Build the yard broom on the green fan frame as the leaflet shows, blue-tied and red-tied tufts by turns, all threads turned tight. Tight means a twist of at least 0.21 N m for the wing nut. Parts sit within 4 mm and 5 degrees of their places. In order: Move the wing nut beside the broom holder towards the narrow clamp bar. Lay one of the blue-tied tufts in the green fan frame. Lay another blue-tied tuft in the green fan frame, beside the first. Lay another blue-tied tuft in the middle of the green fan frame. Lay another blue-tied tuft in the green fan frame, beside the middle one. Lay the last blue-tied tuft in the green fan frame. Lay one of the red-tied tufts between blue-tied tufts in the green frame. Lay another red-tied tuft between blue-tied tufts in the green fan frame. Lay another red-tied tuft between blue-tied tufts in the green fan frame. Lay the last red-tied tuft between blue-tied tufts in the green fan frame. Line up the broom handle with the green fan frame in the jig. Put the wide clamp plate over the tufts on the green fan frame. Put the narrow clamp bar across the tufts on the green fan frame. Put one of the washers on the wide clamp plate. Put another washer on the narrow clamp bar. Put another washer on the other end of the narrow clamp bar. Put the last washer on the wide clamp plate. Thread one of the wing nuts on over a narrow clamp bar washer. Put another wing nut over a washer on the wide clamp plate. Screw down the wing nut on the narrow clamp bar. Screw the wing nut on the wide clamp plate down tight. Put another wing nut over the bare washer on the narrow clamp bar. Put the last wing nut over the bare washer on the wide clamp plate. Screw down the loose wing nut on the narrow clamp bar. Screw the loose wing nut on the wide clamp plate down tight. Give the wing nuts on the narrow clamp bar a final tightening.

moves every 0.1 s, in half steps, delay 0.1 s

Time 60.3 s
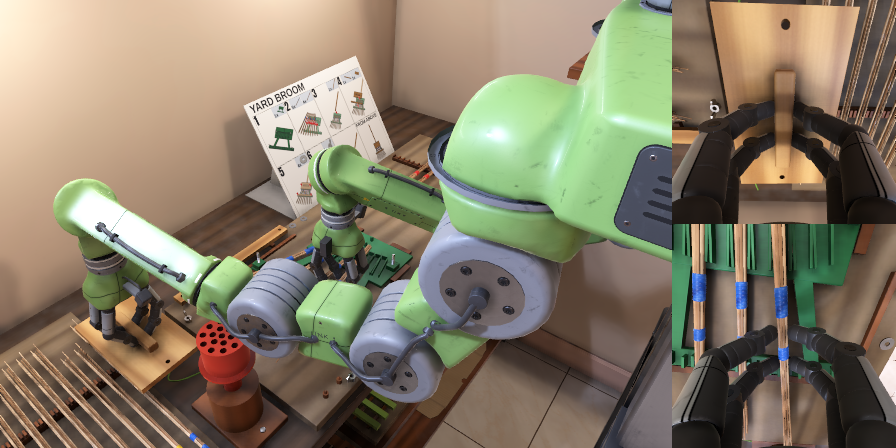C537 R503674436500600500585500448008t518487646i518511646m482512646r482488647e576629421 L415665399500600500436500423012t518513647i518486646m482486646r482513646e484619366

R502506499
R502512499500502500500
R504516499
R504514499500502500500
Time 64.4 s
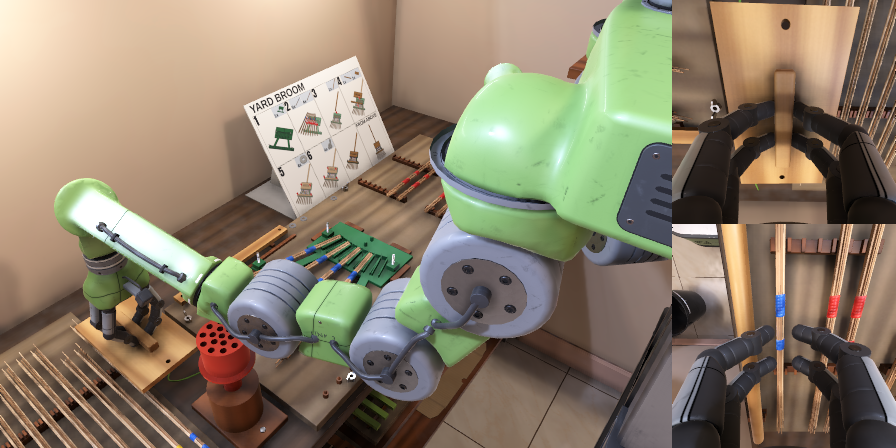C537 R593670512499600499423500564016t518484647i518516646m482516647r482484647e600622436 L416665399500600500436500423012t518513647i518486646m482486646r482513646e483619366

R504520501502500499500
hold
hold
hold
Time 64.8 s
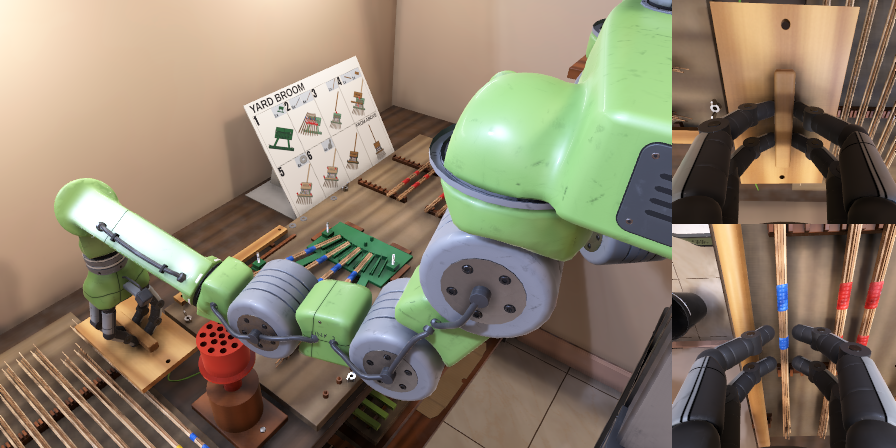C537 R593673512500600500423500564016t518484647i518516646m482516647r482484647e600624436 L416665399500600500436500423012t518513647i518486646m482486646r482513646e483619366

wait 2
R499500498
hold
R499500498
hold
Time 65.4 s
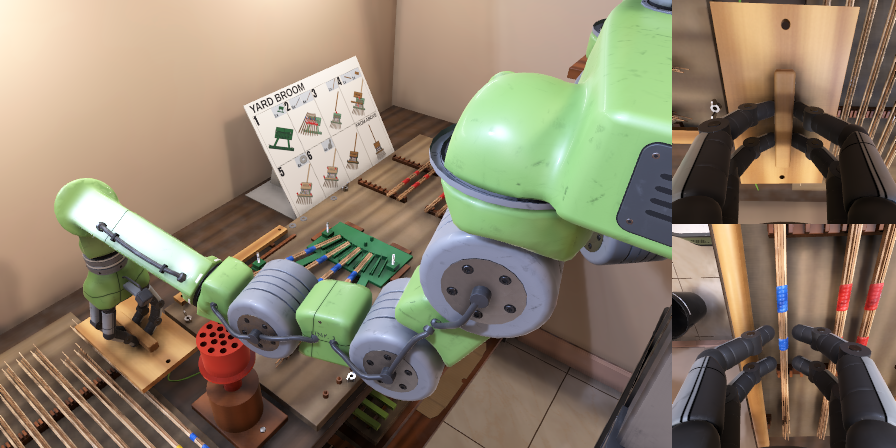C537 R593673512500600500423500564016t518484647i518516646m482516647r482484647e600624436 L416665399500600500436500423012t518513647i518486646m482486646r482513646e483619366

hold
R502508499t500501500m500499500r500501500
R501516498t500504499i500495499m500494498r500506498
R501518498t500502500i500499500m500499500r500501500e500520500 Le498496501
R501516498e499524502 Le498494501
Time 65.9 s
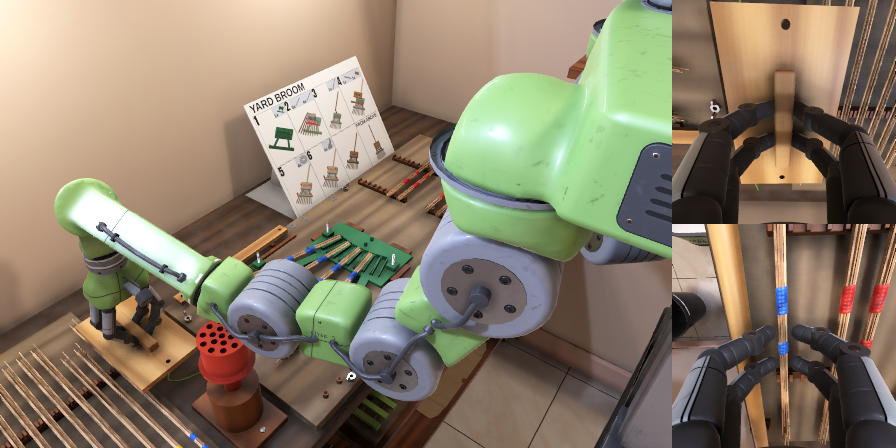C537 R593676512500600500423500564011t518486646i518514646m482513646r482487646e600626436 L416665399500600500436500423012t518513647i518486646m482486646r482513646e484619366

R502514499
R502512499r500499500
hold
hold
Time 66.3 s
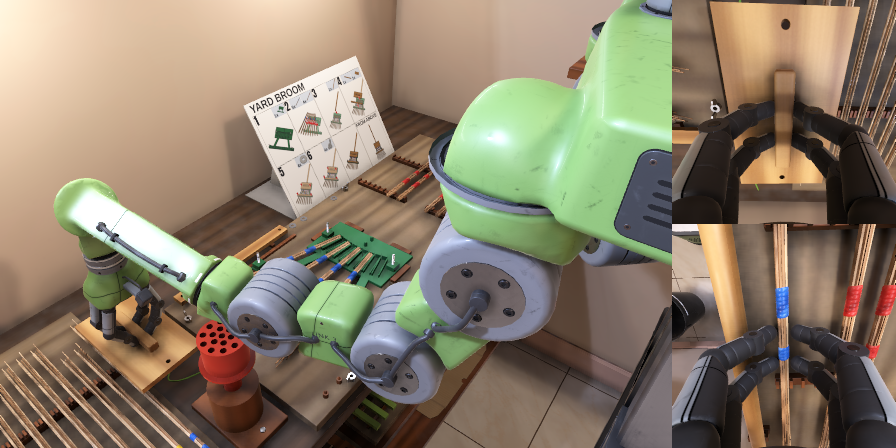C537 R593678512500600500423500564012t518486647i518514646m482514647r482487646e600628436 L416665399500600500436500423012t518513647i518486646m482486646r482513646e484619366

Rr500498501
hold
Rt500503500i500498500m500497500r500501501
Rt500505500i500496500m500495500r500504500
Rt500505500m500495500r500504500 Lt500478489m499530484
Rt500501500i500499500m500499500r500501500
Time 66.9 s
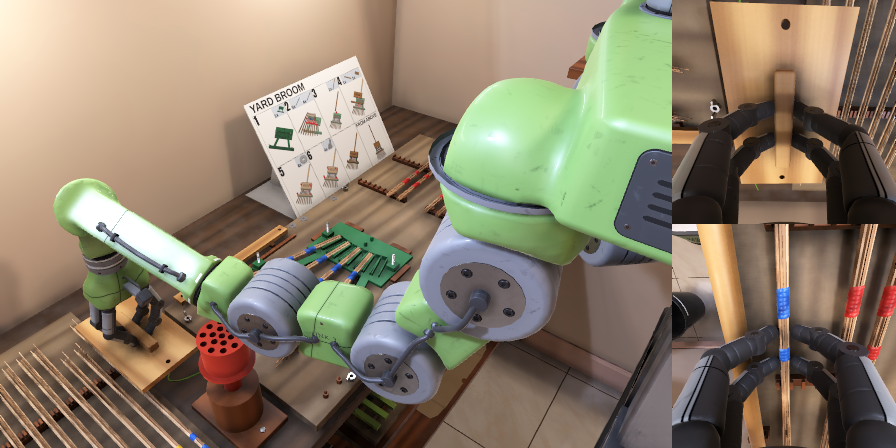C537 R593679512500600500423500564008t518488647i518513647m482513647r482488647e600628436 L416665399500600500436500423012t518513647i518486646m482486646r482513646e484619366

Rt500504498i500495498m500494497r500505498
hold
R502498499
R501480498
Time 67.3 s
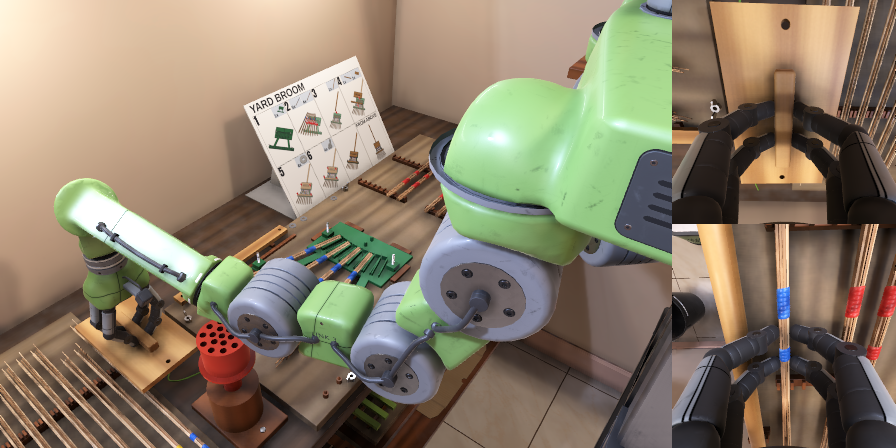C537 R593679512500600500423500564007t518489647i518513646m482512647r482489647e600628436 L416665399500600500436500423012t518513646i518486646m482486646r482513646e484619366

R497460497500498500500
R481442493500492500500
R459438487500482500500
R429458479500458500500
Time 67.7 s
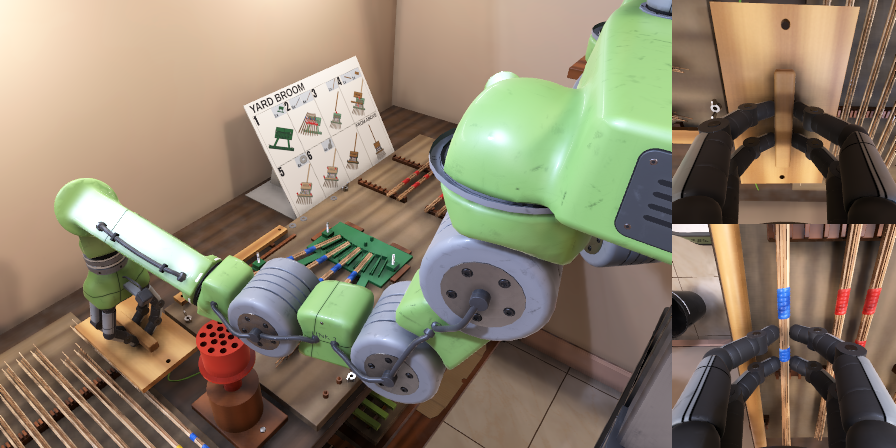C537 R590670511500600500420500560007t518489647i518513646m482512647r482489647e599623436 L416665399500600500436500423012t518513646i518486646m482486646r482513646e484619366

R406484469500434500500
R400496465500422500500
R406498465500420500500
R412498463498420501500
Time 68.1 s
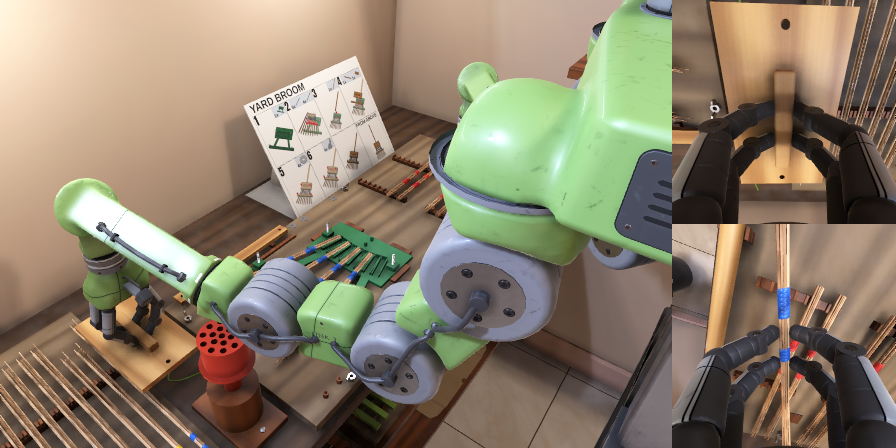C537 R570666505501600501401500517007t518489647i518513646m482512647r482489647e595623434 L415665399500600500436500423012t518513646i518486646m482486646r482513646e484619366

R420500461498422501500
R426500459499422502500
R429498456501420502500
R435498454501420502500
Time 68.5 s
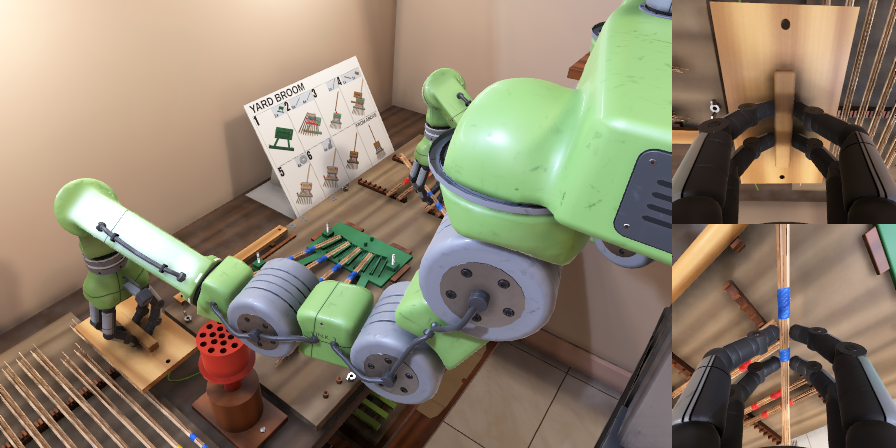C537 R555666499501600500406501466007t518489647i518513646m482512647r482489647e592624434 L416665399500600500436500423012t518513646i518486646m482486646r482513646e484619366

R440500451498422501500
R445498447498422501500 Li499530484
R448498442500422500500
R451500439500422500500
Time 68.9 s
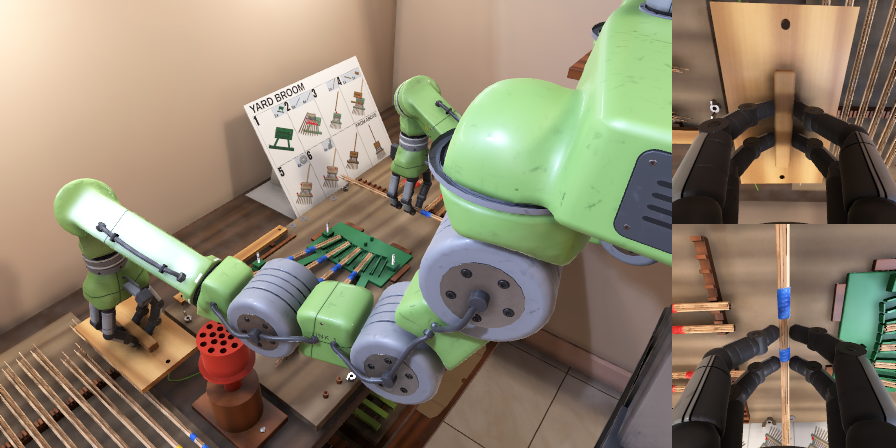C537 R539666487500600501447501415007t518489647i518513646m482512647r482489647e588626431 L415665399500600500436500423012t518513646i518486646m482486646r482513646e484619366

R454500434498422501500
R459498431498422501500
R462498426499422502500
R464500421498420501500
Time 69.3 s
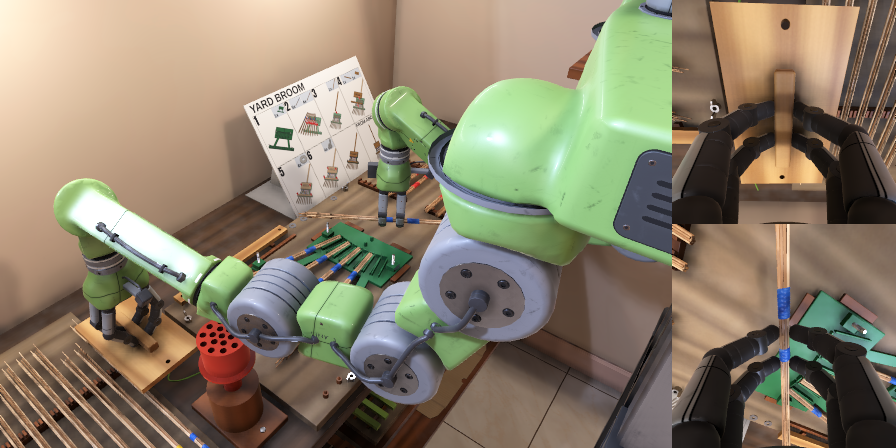C537 R529666473500600501502501400007t518489647i518513646m482512647r482489647e586628427 L415665399500600500436500423012t518513646i518486646m482486646r482513646e484619366

R465500416500420500500e500498479
R467500410500422500500e502496479
R470500403498422501500e500504479
R472500396498422501500e498502480
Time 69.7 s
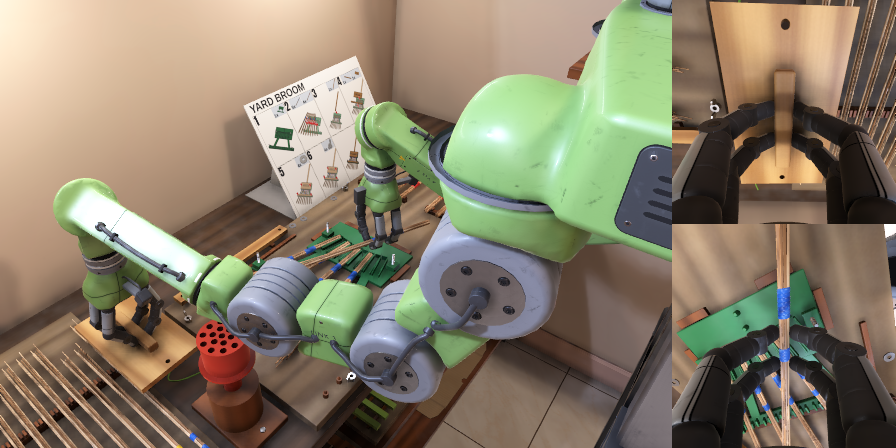C537 R521666455500600501558501418007t518489647i518513646m482512647r482489647e587629422 L415665399500600500436500423012t518513646i518486646m482486646r482513646e484619366

R473502393498426501500e498500480
R478512402498440501500e495508483 Le498496501
R484526423498460501500
R492534457498480501500e500512494
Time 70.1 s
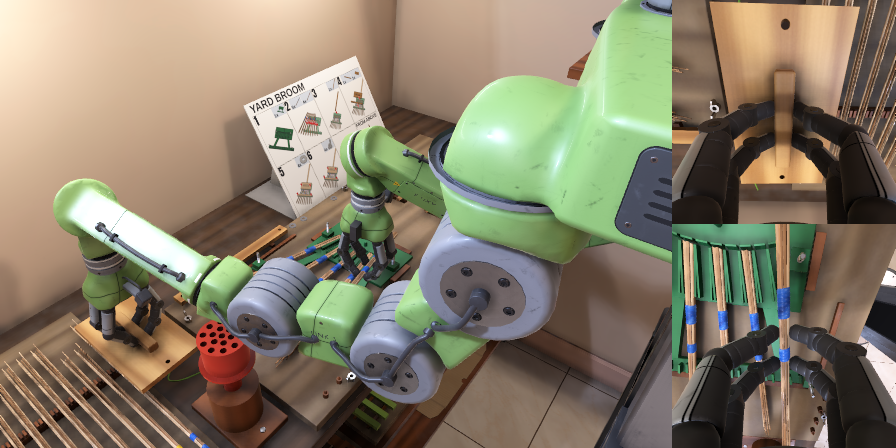C537 R514668434500600501590500455007t518489647i518513646m482512647r482489647e586631419 L415665399500600500436500423012t518513646i518486646m482486646r482513646e484618366

R498534486e504506499
R502522499
hold
hold
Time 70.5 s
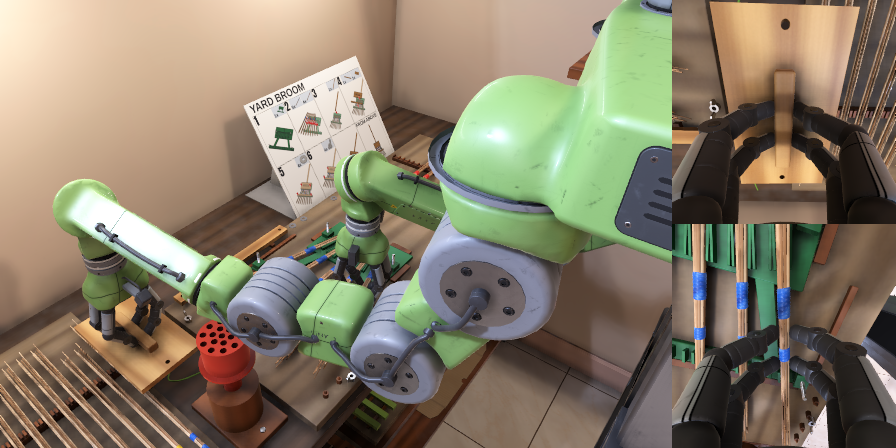C537 R513674430500600501592500460007t518489647i518513646m482512647r482489647e587632418 L415665399500600500436500423012t518513646i518486646m482486646r482513646e484618366

hold
Rm500496499r500505498
hold
R504500501
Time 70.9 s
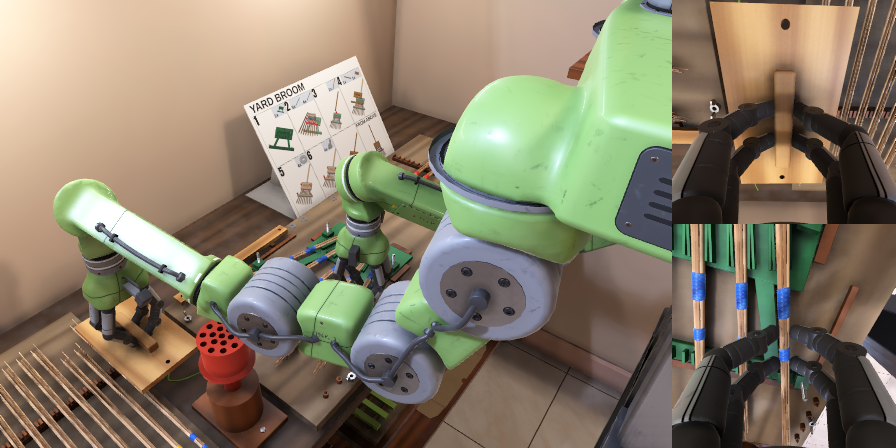C537 R513674430500600500592500460007t518489647i518513646m482512647r482489647e587632418 L415665399500600500436500423012t518513646i518486646m482486646r482513646e484618366

hold
hold
hold
R502504501
R501512502
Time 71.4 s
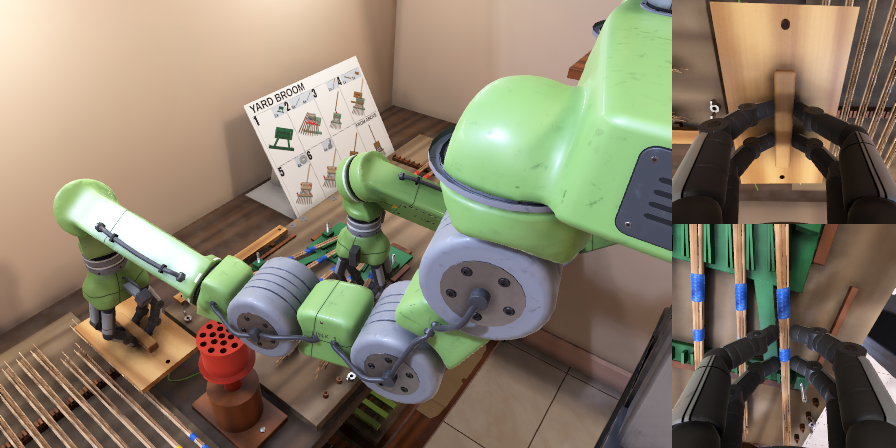C537 R514674431500600500592500460007t518489647i518513646m482513647r482489646e587632418 L415665399500600500436500423012t518513646i518486646m482486646r482513646e484618366

R501516502
R502516499
R502512499
R502508499
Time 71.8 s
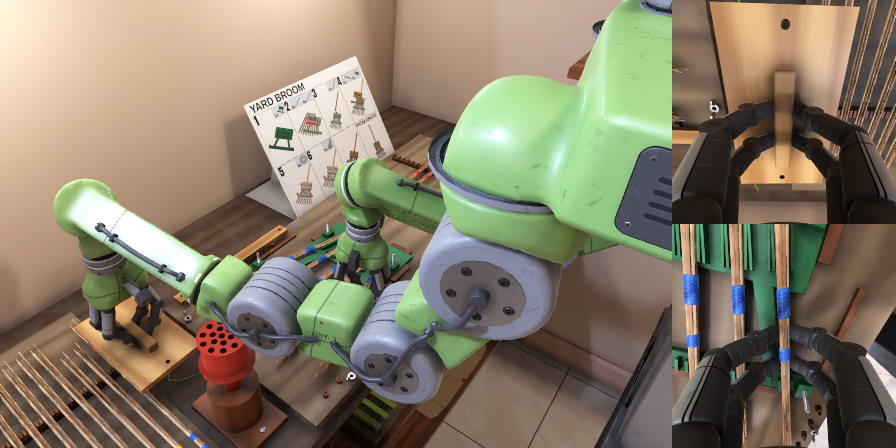C537 R513678431500600500592500460007t518489647i518513646m482513647r482489646e587634418 L415665399500600500436500423012t518513646i518486646m482486646r482513646e484618366

R502504499
Li499530484r499469482
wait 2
R504500501t500501499i500498499m500497499r500502499
R504498501t500499500i500499500m500499500r500500501
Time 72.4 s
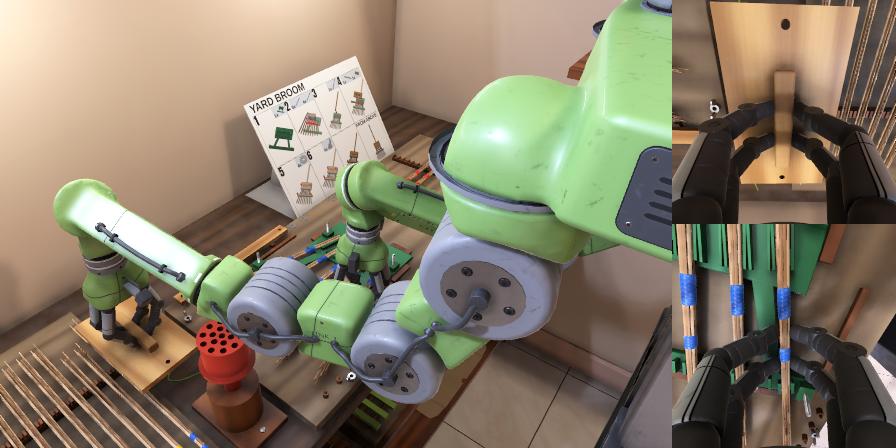C537 R513678431500600500592500460007t518489646i518513646m482513647r482489646e587634418 L415665399500600500436500423012t518513646i518486646m482486646r482513646e484618366

R502496499i500501500m500501500r500499500
R502490499t500499500i500502500m500502500r500498500
R502472499t500498500i500503500m500503500r500498500 Le498508501
R506456505500502500500t500497500i500503500m500503500r500497500
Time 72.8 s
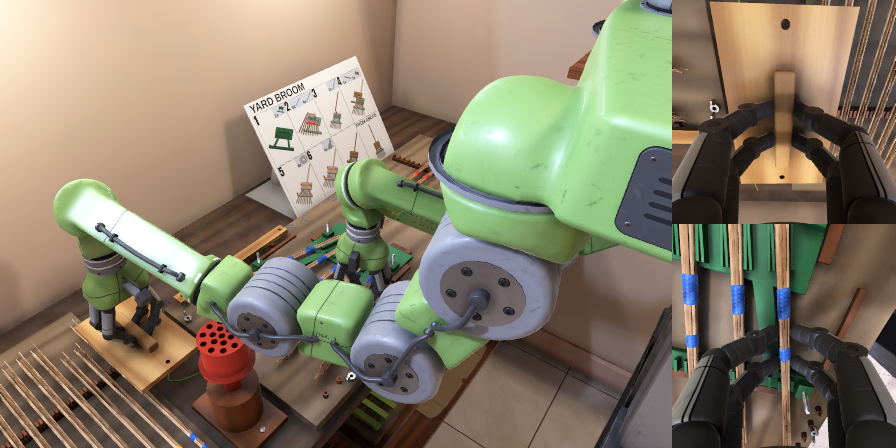C537 R513676431500600500592500460011t518487647i518515647m482515647r482487647e587633418 L416665399500600500436500423012t518513646i518486646m482486646r482513646e484619366

R517450528499514498500t500497500r500497500
R531454558499532498500i500501500
R544472587497554497500m500500499e514480513
R554490605497572497500t500499500r500499500e511490516 Li499530484r499469482
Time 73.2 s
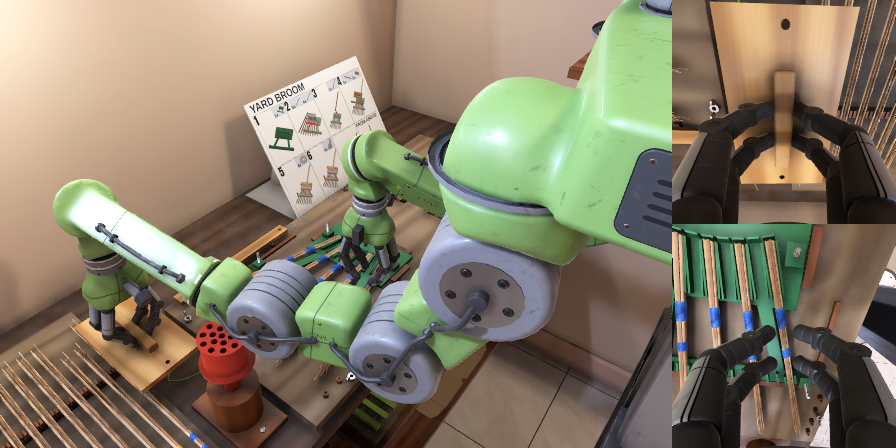C537 R519667442501600499580499440016t518484647i518517647m482517647r482484647e589627420 L415665399500600500436500423012t518513646i518486646m482486646r482513646e483619366

R555498609498580494500e504496520 Li499530484r499469482
R555500603500582492500e498496521 Li499530484r499469482
R553502597502582491500e492498523 Li499530484r499469482
R550500594502584493500 Li499530484r499469482
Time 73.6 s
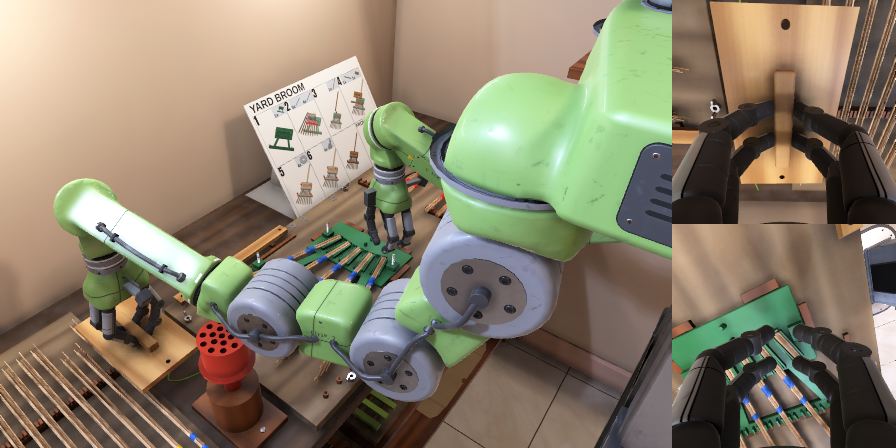C537 R529667461504600496540495408017t518484647i518517647m482516646r482484647e590626423 L416665399500600500436500423012t518513646i518486646m482486646r482513646e484619366

R552500591504584491500 Li499530484r499469482
R553498589504584491500e489488534 Li499530484r499469482
R552498587504582491500e488492537 Li499530484r499469482
R552498585505582490500 Li499530484m499529484r499469482
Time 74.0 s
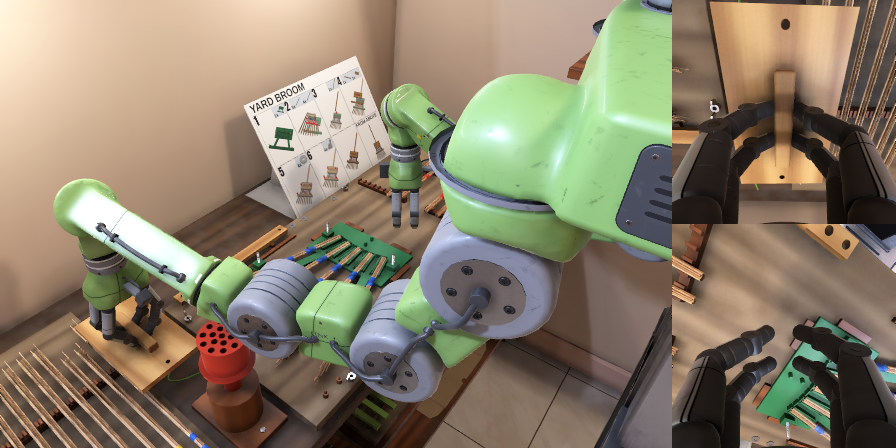C537 R542667482507600493472495404017t518484647i518517647m482516646r482484647e588623431 L416665399500600500436500423012t518513646i518486646m482486646r482513646e484619366

R551498583505582490500
R553500580507582490500e491490546
R553498580507582488500e491494548
R554498578507582488500
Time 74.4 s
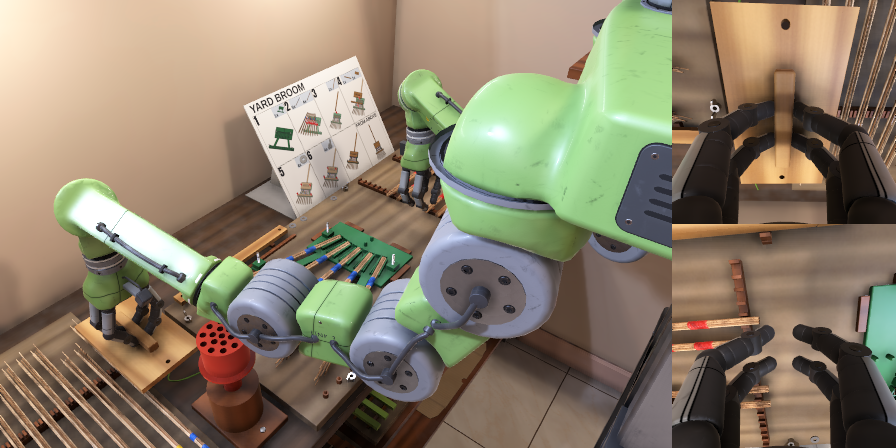C537 R553667499510599491422502437017t518484647i518517647m482516646r482484647e587620441 L416665399500600500436500423012t518513646i518486646m482486646r482513646e484619366

R555498580509582487500
R559500581509582487500
R561498582511582486500
R561498582511582486500
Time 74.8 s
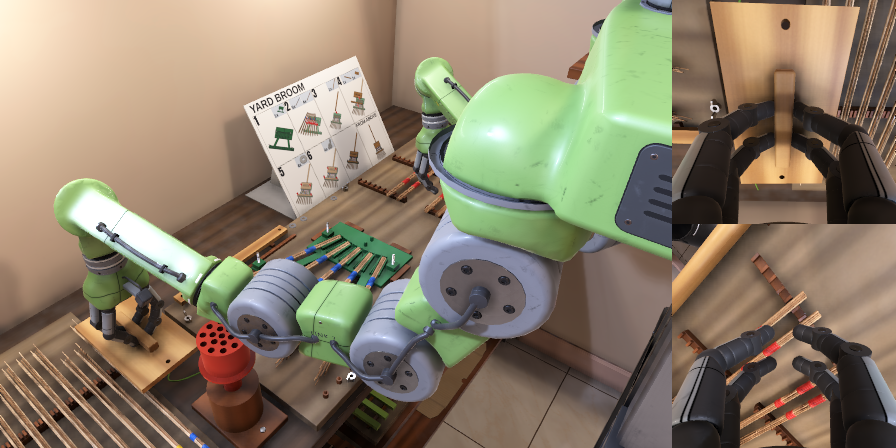C537 R566667516514598488401513494017t518484647i518517647m482516646r482484647e587615453 L416665399500600500436500423012t518513646i518486646m482486646r482513646e484619366

R564498585513580486500
R567498587513578486500
R566502583513572486500e511486572 Le497496503
R559506574511560488500
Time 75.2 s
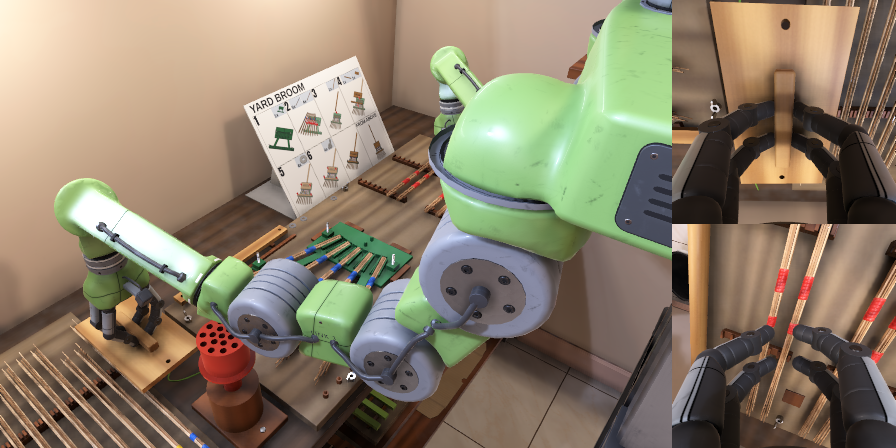C537 R580667534516598485415522549017t518484647i518517647m482516646r482484647e589610468 L416665399500600500436500423012t518513646i518486646m482486646r482513646e484619366

R539518547508534493500
R519526522
R506520505
R500506500502500499500
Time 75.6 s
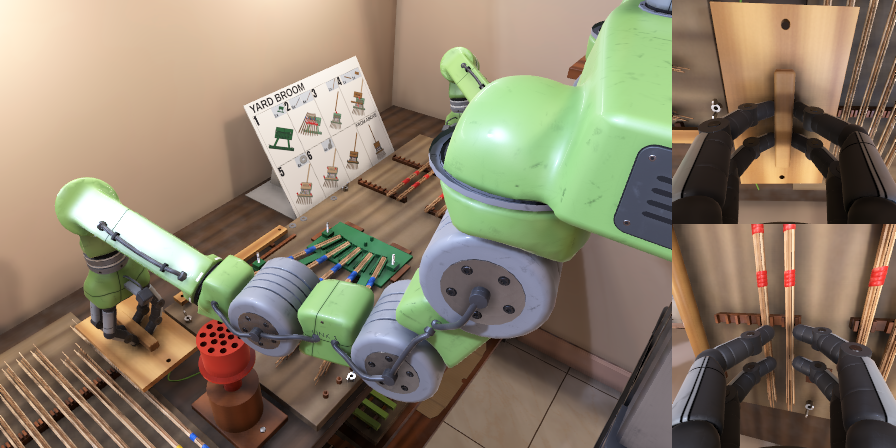C537 R586672541517597485425523562017t518484647i518517647m482516646r482484647e591611474 L416665399500600500436500423012t518513646i518486646m482486646r482513646e484619366

R499498498502500499500
R499498498
R502500499
R509506510
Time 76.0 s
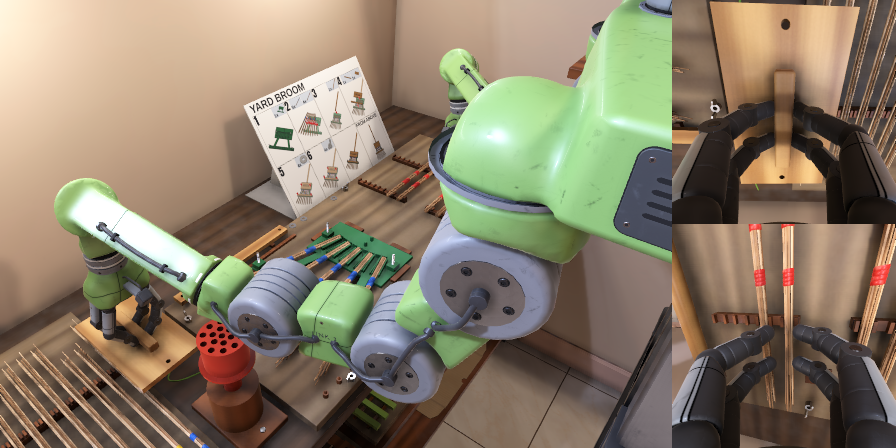C537 R586672541517597486425522562017t518484647i518517647m482516646r482484647e591611474 L416665399500600500436500423012t518513646i518486646m482486646r482513646e484619366

R518510520
R518514520
R512516513
R508516506
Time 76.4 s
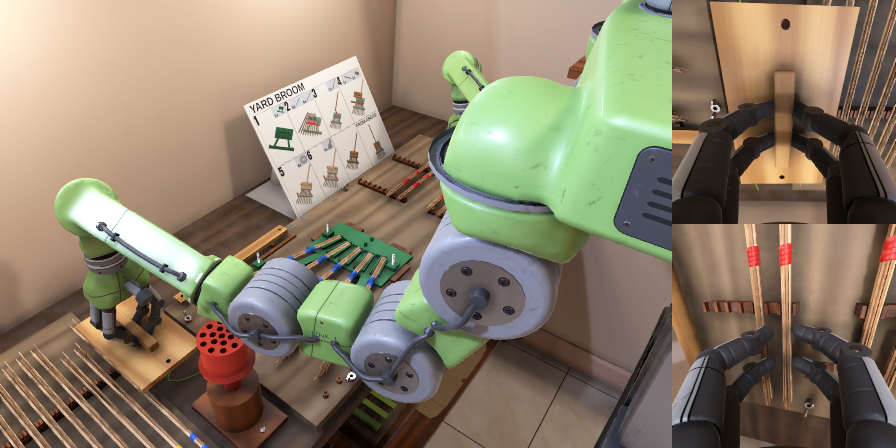C537 R589676545517597485425523562017t518484647i518517647m482516646r482484647e592612478 L416665399500600500436500423012t518513646i518486646m482486646r482513646e484619366

R504514499
R501512496
R499508496
R499502498
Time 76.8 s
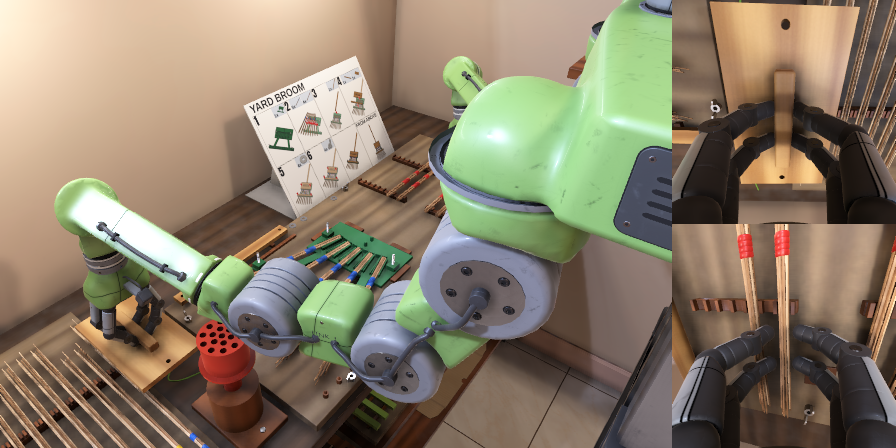C537 R590678545517597486425523562017t518484647i518517647m482516646r482484647e592613478 L416665399500600500436500423012t518513646i518486646m482486646r482513646e484619366

hold
hold
R501498498 Lt500477488i499530485m499529485r499469482
hold
R501498496
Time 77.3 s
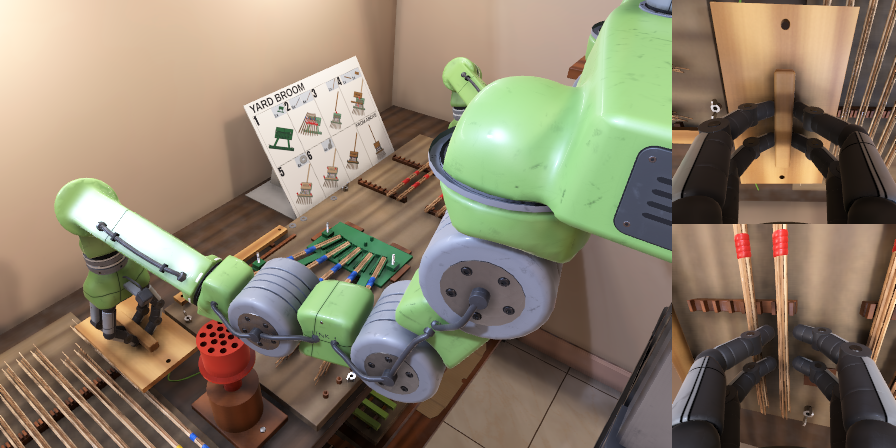C537 R590679545517597486425522562017t518484647i518517647m482516646r482484647e592613478 L416665399500600500436500423012t518513646i518485646m482486646r482513646e484619366

hold
hold
hold
hold
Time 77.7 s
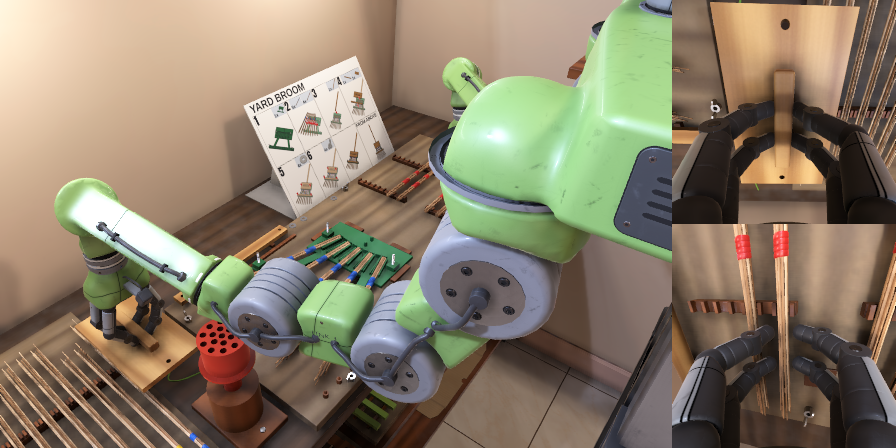C537 R589679545517597486425522562017t518484647i518517647m482516646r482484647e592613477 L416665399500600500436500423012t518513646i518485646m482486646r482513646e484619366

Rt500505500i500495500m500496500r500505500
hold
Rt500505500i500495500m500496500r500505500
Rt500505500i500495500m500501500
Rt500502499i500496499m500497499r500504499
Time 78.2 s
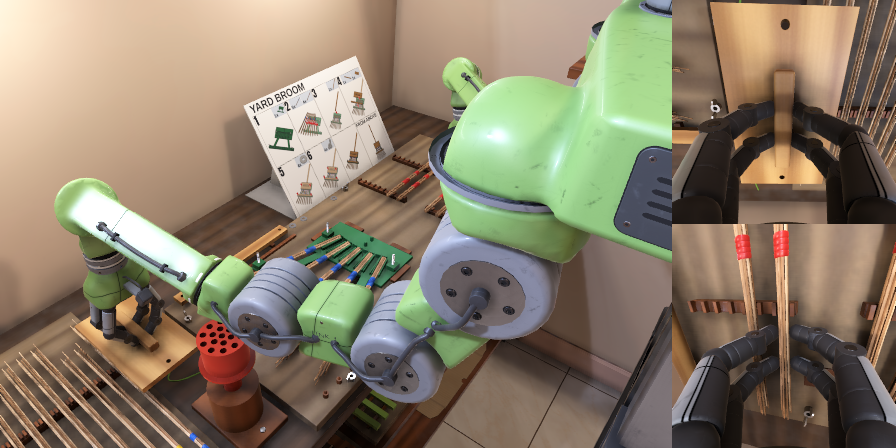C537 R589679545517597486425522562008t518488647i518513647m482514647r482487647e592613477 L416665399500600500436500423012t518513646i518485646m482486646r482513646e484619366

Rt500503498i500494497m500494497r500506497
R501486498m500493498
R501466498m500494498r500505498
R494444487500498500500i500495498m500495499
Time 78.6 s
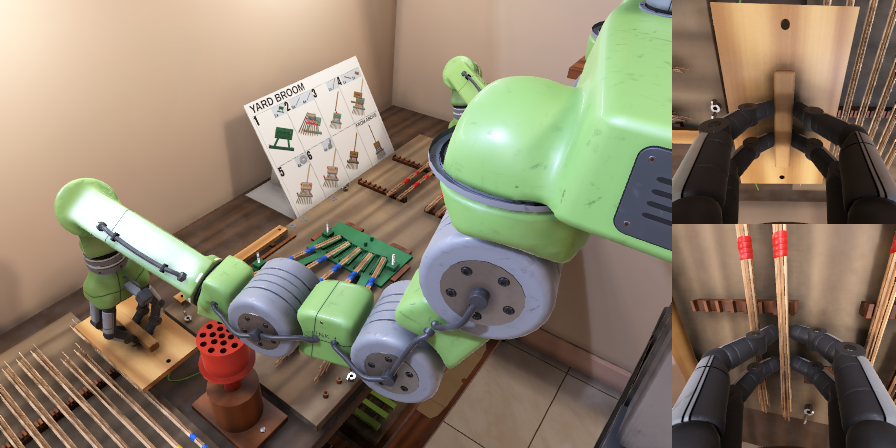C537 R589677545517597486425522562007t518488646i518512646m482513646r482488646e592613477 L416665399500600500436500423012t518513646i518485646m482486646r482513646e484619366

R483430472499492502500
R467438445497476505500
R448466413492454509500e486508431
R433490392490438509500e484526417
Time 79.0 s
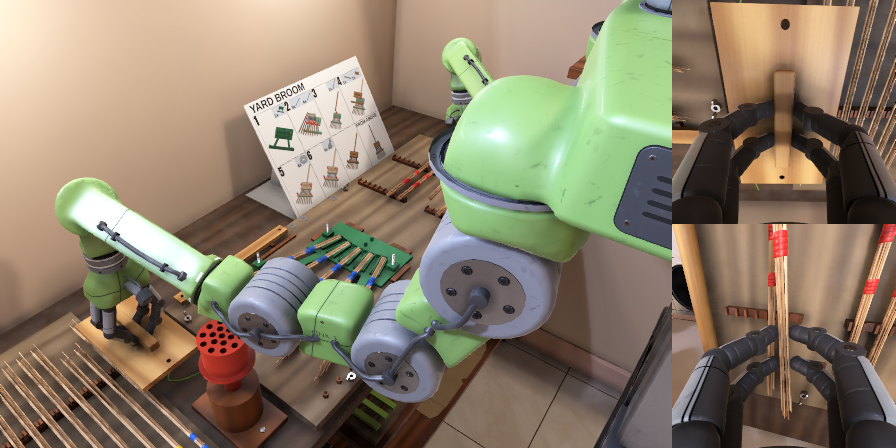C537 R584665537516598488417520552007t518488646i518512646m482513646r482488647e591608472 L416665399500600500436500423012t518513646i518485646m482486646r482513646e484619366

R430498387489430512500e487526414
R430500387489426512500
R430502389487422512500
R430502389487420512500e496524430 Le498498501
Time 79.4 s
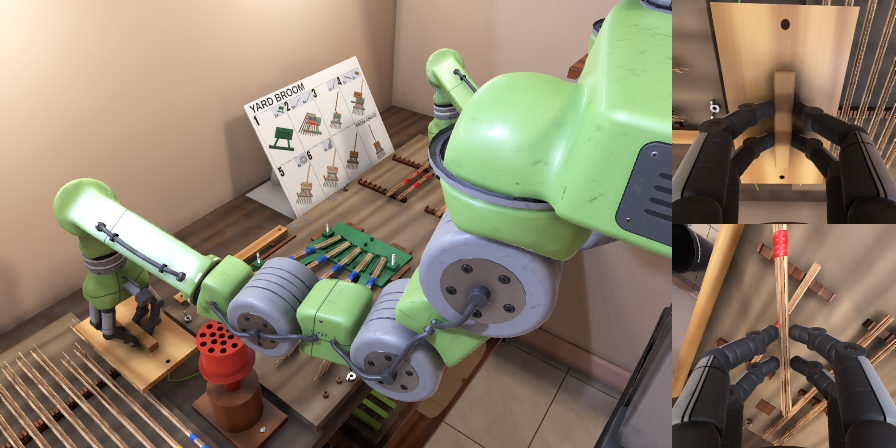C537 R567664512514599491401514495007t518488646i518512646m482513647r482488647e588615448 L416665399500600500436500423012t518513646i518485646m482486646r482513646e484618366

R430502389489418514500
R431502393491416513500 Le496506501
R434500394491416511500
R434504394491416511500
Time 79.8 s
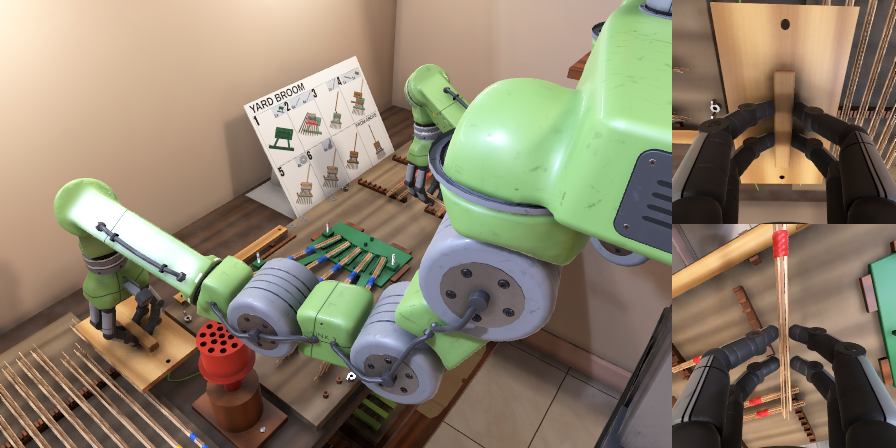C537 R551664490511599494421504439007t518488646i518512646m482513647r482488647e589621434 L416665399500600500436500423012t518513646i518485646m482486646r482513646e484619366

R432504397493416510500
R434502396492416509500
R436498396492416509500
R436498394494416508500
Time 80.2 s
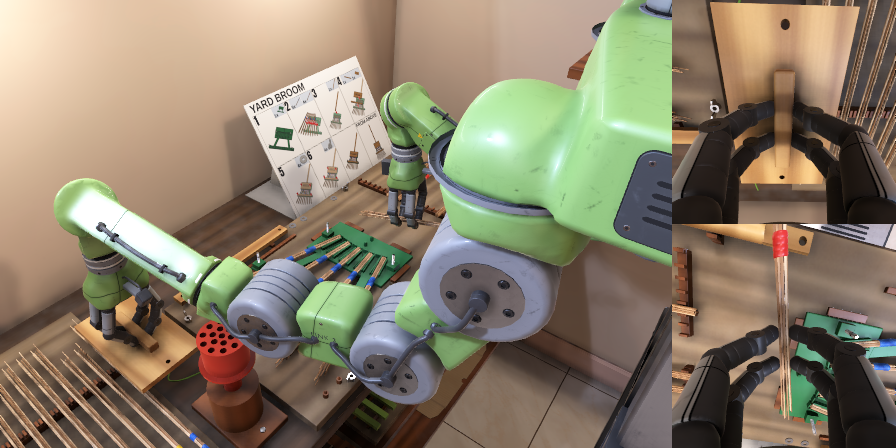C537 R536664469508600495470498405007t518488646i518512646m482513647r482488647e590624425 L415665399500600500436500423012t518513646i518485646m482486646r482513646e484619366

R435500392496416509500
R433500390496416509500
R431500391496416507500
R430500389498418507500
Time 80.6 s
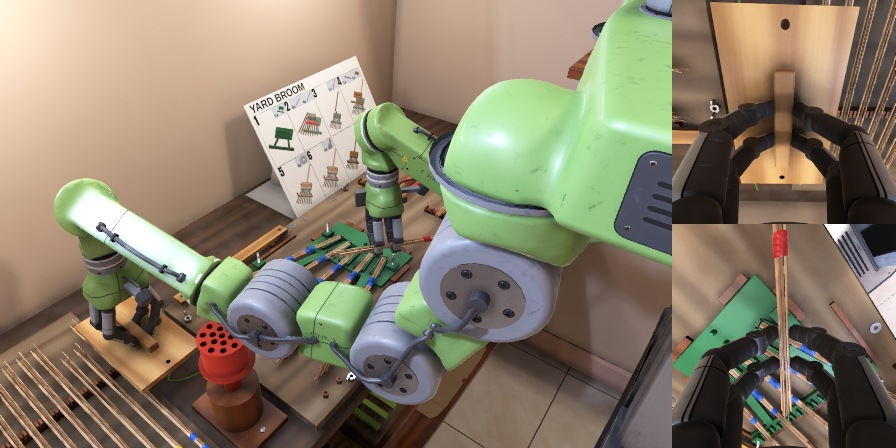C537 R521664447504600498531497405007t518488646i518512646m482513647r482488647e587626422 L416665399500600500436500423012t518513646i518485646m482486646r482513646e484619366

R430500387498420507500e464502483
R432500389500424506500e459496481
R432500389500428506500e452492477
R439510399499438504500e453494476
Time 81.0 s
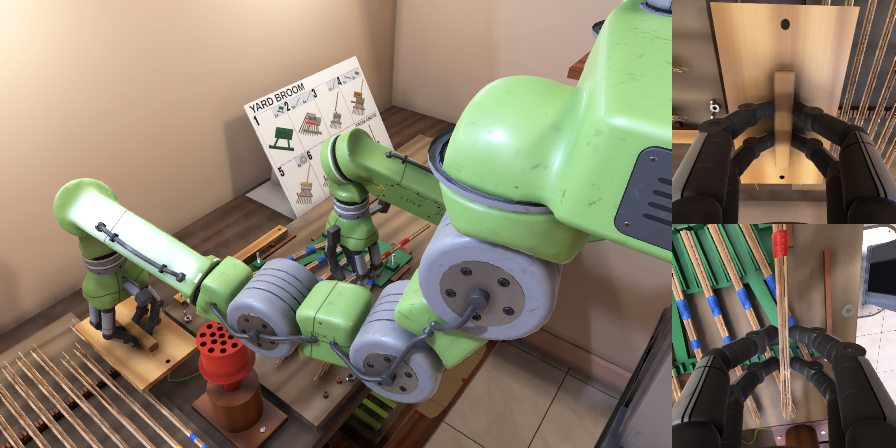C537 R507665427502600500572498431007t518488646i518512646m482513647r482488647e580626419 L415665399500600500436500423012t518513646i518485646m482486646r482513646e484619366

R449526419499456504500e460504478 Le498496501
R468540447499474504500
R486544475
R500532492499496502500
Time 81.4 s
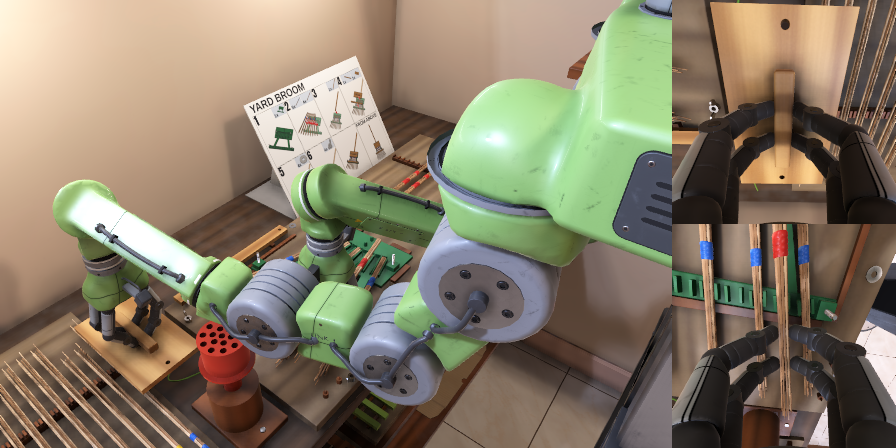C537 R497672412501600501589500453007t518488646i518512646m482513647r482488647e572628415 L415665399500600500436500423012t518513646i518485646m482486646r482513646e484619366

R504516499
hold
hold
hold
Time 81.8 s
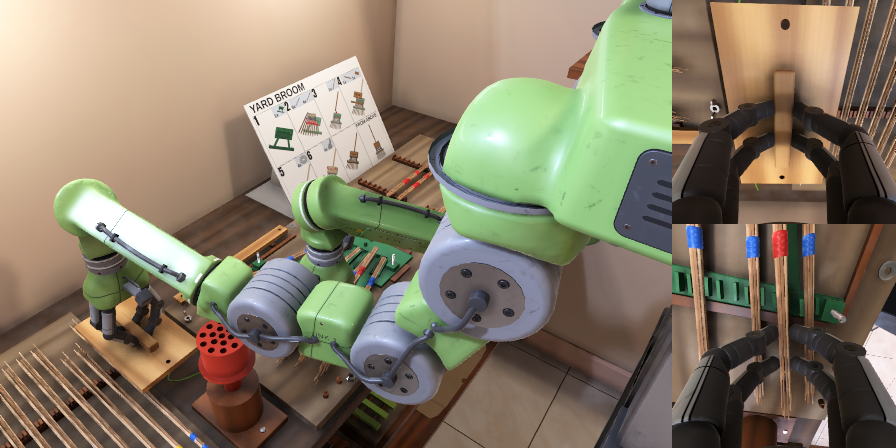C537 R497674412500600500589500454007t518488646i518512646m482513647r482488647e572629415 L415665399500600500436500423012t518513646i518485646m482486646r482513646e484619366

hold
hold
R505498503
hold
R503498503
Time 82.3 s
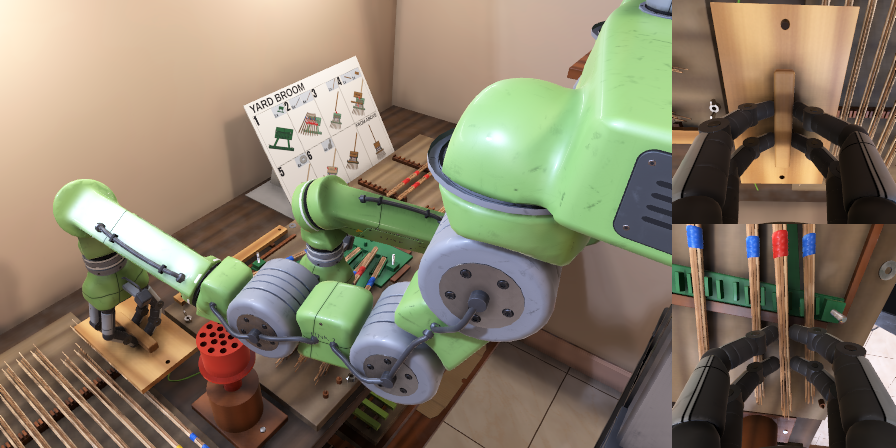C537 R497674412500600500589500454007t518488646i518512646m482513647r482488647e572630415 L415665399500600500436500423012t518513646i518485646m482486646r482513646e484619366

Rm500494497
hold
R502500499
R502508501
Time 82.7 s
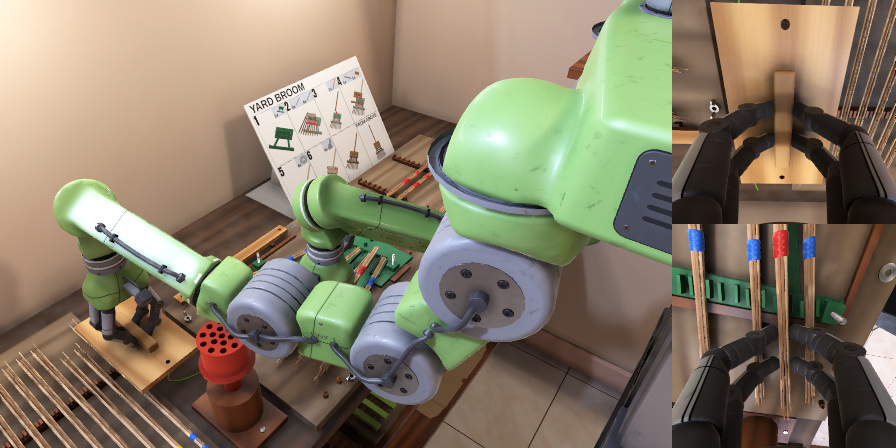C537 R497674413500600500589500454007t518488646i518512646m482513646r482488647e572630415 L415665399500600500436500423012t518513646i518485646m482486646r482513646e484619366

R502514501499502502500
R502516501
R504516501
R504512501
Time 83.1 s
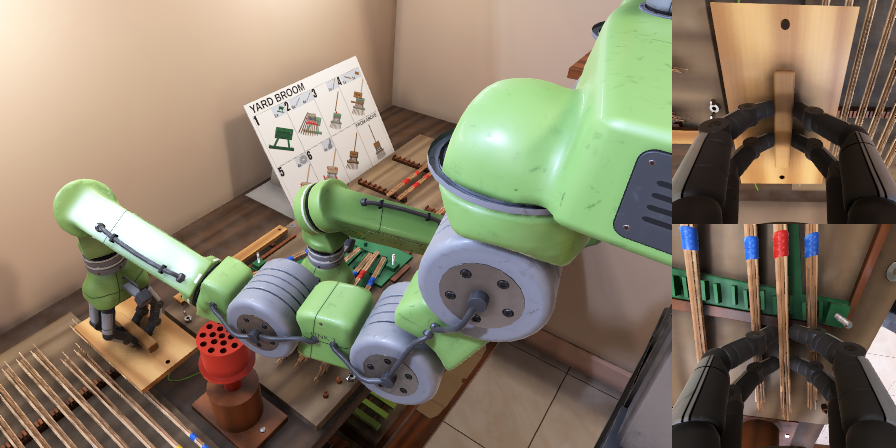C537 R497677413499600500588500453007t518488646i518512646m482513646r482488647e573632415 L415665399500600500436500423012t518513646i518485646m482486646r482513646e484619366

R502508499 Li499531484m499529485r499469482
R502504499
hold
hold
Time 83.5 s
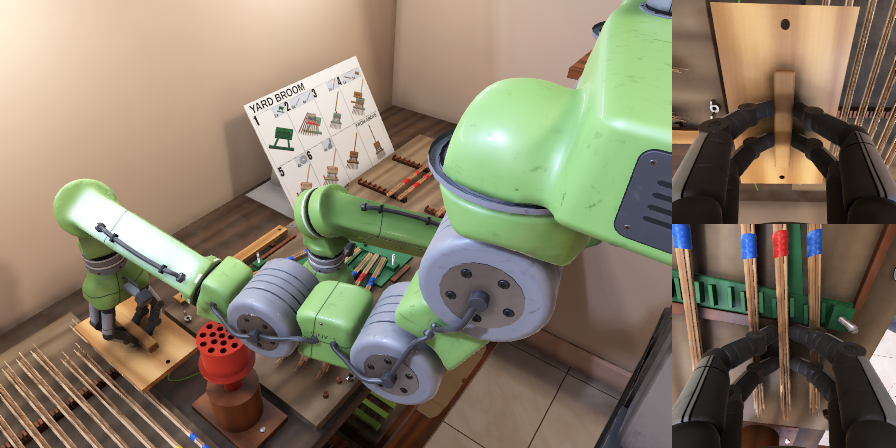C537 R497678413499600500588501453007t518488646i518512646m482513646r482488647e573632415 L415665399500600500436500423012t518513646i518485646m482486646r482513646e484619366

Rt500502499i500498499m500498499r500503499
R504500499t500501500i500500501m500500501r500501500
R504496499t500499500i500501500m500501500r500499500
R504490499t500498500i500502500m500501500r500498500
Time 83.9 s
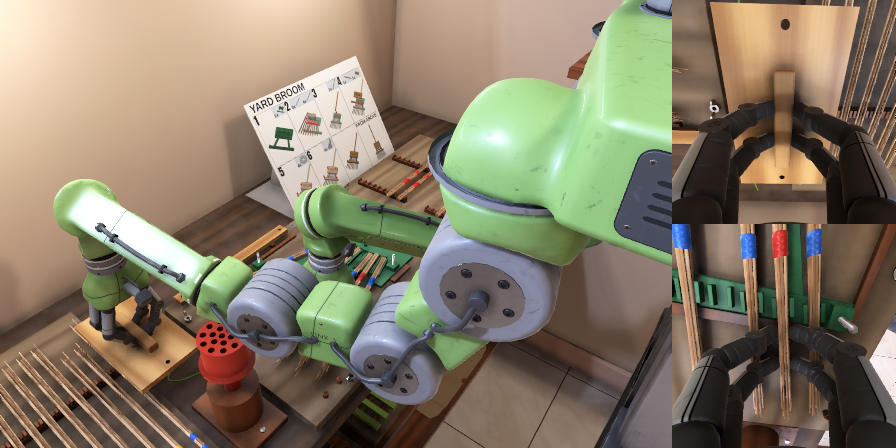C537 R497678413499600500588501453009t518488647i518513647m482514646r482487647e573632415 L415665399500600500436500423012t518513646i518485646m482486646r482513646e484619366

R502476501498500501500t500498500m500501500
R504460505498502501500m500501500
R516450525500510500500t500499500i500501500r500498500
R527450550499520498500t500499500i500501500r500499500
